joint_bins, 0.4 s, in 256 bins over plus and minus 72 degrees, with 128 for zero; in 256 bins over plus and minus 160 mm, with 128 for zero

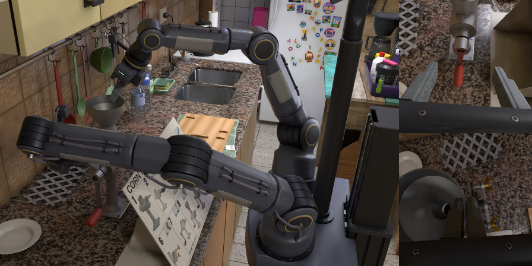R joints -50 42 -28 53 -12 69 33, 598 26 364, 51 3 -86, -6 -100 -7, 4. L joints 25 46 32 42 2 97 -91, 594 256 273, 1 -70 -71, -100 -1 0, 70. Torso joints 550. Base. Camera 84 1092 853, 21 -86 -46, -97 -25 3

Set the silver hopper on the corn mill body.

128 128 128 128 128 128 128 0 128 128 128 128 128 128 128 162 128 128 128 128
